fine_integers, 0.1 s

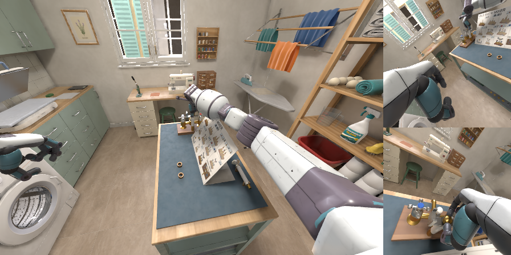R 980 -192 190, 0 -1 -100, 90 -44 0, 10, tips 24 36 133, 27 76 135, 9 55 79. L 483 421 343, -1 0 -100, -95 30 1, 17, tips 24 -32 133, 25 -85 135, 8 -54 93. Base. Camera 124 -16 707, 79 -15 -59, -18 -98 0
97984,-19183,18954,26588,16681,-112,953,2406,3592,13313,2704,7623,13540,895,5545,7858,48288,42114,34305,18488,-25327,-49,1687,2442,-3213,13303,2539,-8458,13501,849,-5422,9262,0,0,0

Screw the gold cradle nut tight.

97995,-19146,18985,26387,16989,-108,1022,2409,3513,13295,2701,7701,13519,893,5497,7945,48331,42116,34328,18489,-25327,-49,1730,2445,-3266,13337,2521,-8502,13457,850,-5402,9227,-3,5,-1
